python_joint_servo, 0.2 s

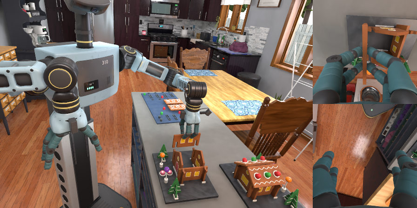R joints -14 102 30 134 -71 93 160, 332 -291 290, 0 0 -100, 36 93 0, 112, tips 19 -66 131, 19 66 131, -19 66 131, -19 -66 131. L joints 63 37 -62 95 -111 103 7, 493 165 165, -2 1 -100, 72 -69 -2, 2, tips 19 9 131, 19 -9 131, -19 -9 130, -19 9 131. Torso joints 779. Base. Camera 728 -538 653, -45 78 -43, 84 53 8
right.servo_j([-0.245, 1.773, 0.516, 2.347, -1.247, 1.620, 2.795])
right.gripper.move(0.112)
right.move_thumb(0.019, -0.066, 0.131)
right.move_index(0.019, 0.066, 0.131)
right.move_middle(-0.019, 0.066, 0.131)
right.move_ring(-0.019, -0.066, 0.131)
left.servo_j([1.094, 0.639, -1.077, 1.664, -1.931, 1.803, 0.130])
left.gripper.move(0.002)
left.move_thumb(0.019, 0.009, 0.131)
left.move_index(0.019, -0.009, 0.131)
left.move_middle(-0.019, -0.009, 0.130)
left.move_ring(-0.019, 0.009, 0.131)
torso.move(0.779)
base.move(0.000, 0.000, 0.000)

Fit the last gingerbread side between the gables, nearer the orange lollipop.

right.servo_j([-0.244, 1.771, 0.516, 2.348, -1.246, 1.621, 2.795])
left.servo_j([1.121, 0.579, -1.093, 1.595, -1.946, 1.786, 0.077])
left.gripper.move(0.000)
left.move_thumb(0.019, -0.006, 0.123)
left.move_index(0.019, 0.014, 0.118)
left.move_middle(-0.019, 0.013, 0.118)
left.move_ring(-0.019, -0.012, 0.119)
